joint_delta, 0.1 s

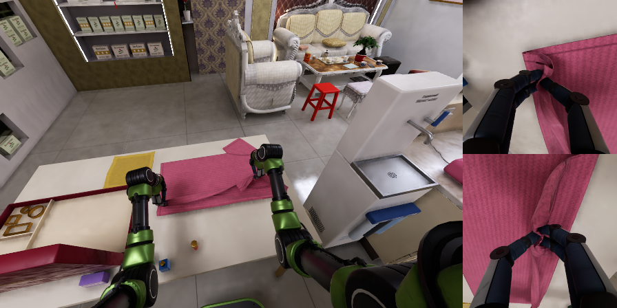R joints 3 23 86 13 -71 160, 664 -224 105, 0 0 -100, -95 -30 0, 0, tips 0 -8 145, 12 5 146, -12 5 146. L joints 5 18 88 12 -78 163, 601 249 66, -17 -1 -99, 96 -23 -16, 0, tips 0 8 145, 12 -4 146, -12 -5 147. Torso joints 644. Base. Head -9 46. Camera 115 -12 851, 69 -10 -72, -15 -99 0

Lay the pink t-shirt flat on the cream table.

R498526406505570484501t500528483i500479488m500478488 L499531436499506499501t500472483i500522488m500524486 B500500500 E501500
